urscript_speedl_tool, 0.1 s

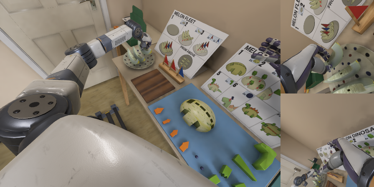R 409 209 323, -65 4 76, 76 -3 65, 96, tips 15 -12 123, 21 106 124, 4 106 125, -13 107 122, -28 104 102. L 30 467 731, -14 93 33, -86 4 -50, 20, tips 16 -29 124, 24 -65 125, 6 -63 125, -10 -43 56, -22 -42 51. Base. Camera 558, 0 83 56, 100 0 0

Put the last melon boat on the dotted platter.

speedl(in_tool([0.000, 0.000, 0.000, 0.00, 0.00, 0.00]), a=5) # right
rq_move(0) # right
set_thumb([0.000, 0.000, 0.000]) # right
set_index([0.000, 0.000, 0.000]) # right
set_middle([0.000, 0.000, 0.000]) # right
set_ring([0.000, 0.000, 0.000]) # right
set_little([0.000, 0.000, 0.000]) # right
speedl(in_tool([-0.001, 0.000, 0.023, 0.00, 0.00, 0.00]), a=5) # left
rq_move(241) # left
set_thumb([0.000, 0.000, 0.000]) # left
set_index([0.000, 0.000, 0.000]) # left
set_middle([0.000, 0.000, 0.000]) # left
set_ring([0.000, 0.000, 0.000]) # left
set_little([0.000, 0.000, 0.000]) # left
set_base([0.000, 0.000, 0.00])
